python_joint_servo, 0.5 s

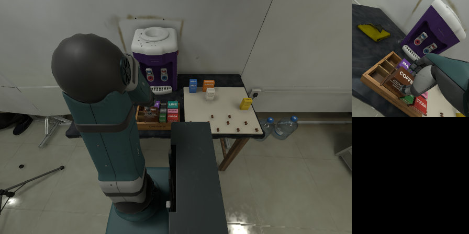R joints 90 9 137 -4 0, 77 -434 917, 0 -1 -100, 1 -100 1, 39, tips 16 19 124, 23 73 125, 6 73 126. Torso joints 588. Base. Head -90 52. Camera -60 98 1533, 0 -61 -79, -100 0 0
arm.servo_j([1.567, 0.165, 2.395, -0.074, -0.003])
arm.gripper.move(0.039)
arm.move_thumb(0.016, 0.019, 0.124)
arm.move_index(0.023, 0.073, 0.125)
arm.move_middle(0.006, 0.073, 0.126)
torso.move(0.588)
base.move(0.000, 0.000, 0.000)
head.move(-1.570, 0.909)

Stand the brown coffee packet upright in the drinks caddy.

arm.servo_j([1.567, 0.233, 2.401, -0.147, -0.003])
arm.gripper.move(0.024)
arm.move_thumb(0.016, 0.031, 0.122)
arm.move_index(0.023, 0.068, 0.125)
arm.move_middle(0.006, 0.068, 0.124)
head.move(-1.567, 0.909)
